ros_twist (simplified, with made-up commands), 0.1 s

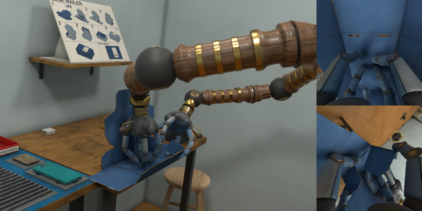R 668 -74 852, 1 79 -62, 3 62 79, 72, tips 0 -44 179, 96 0 179, 0 47 179, -111 0 178. L 694 57 823, -12 -6 -99, 73 67 -13, 33, tips 0 23 178, 30 0 179, 1 -30 179, -29 1 179. Base. Camera 78 1113 1309, 47 -86 -21, -86 -50 11

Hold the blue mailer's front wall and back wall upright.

right_twist: {linear: {x: 0.026, y: -0.003, z: 0.000}, angular: {x: 0.00, y: 0.00, z: 0.00}}
right_gripper: {position: 0.067}
right_thumb: {thumb_x: 0.000, thumb_y: 0.052, thumb_z: -0.021}
right_index: {index_x: -0.032, index_y: 0.000, index_z: 0.010}
right_middle: {middle_x: 0.000, middle_y: -0.059, middle_z: -0.020}
right_ring: {ring_x: 0.064, ring_y: 0.000, ring_z: 0.015}
left_twist: {linear: {x: 0.000, y: 0.000, z: 0.000}, angular: {x: 0.00, y: 0.00, z: 0.00}}
left_gripper: {position: 0.046}
left_thumb: {thumb_x: 0.000, thumb_y: 0.000, thumb_z: 0.000}
left_index: {index_x: 0.000, index_y: 0.000, index_z: 0.000}
left_middle: {middle_x: 0.000, middle_y: 0.000, middle_z: 0.000}
left_ring: {ring_x: 0.000, ring_y: 0.000, ring_z: 0.000}
cmd_vel: {linear: {x: 0.000, y: 0.000}, angular: {z: 0.00}}
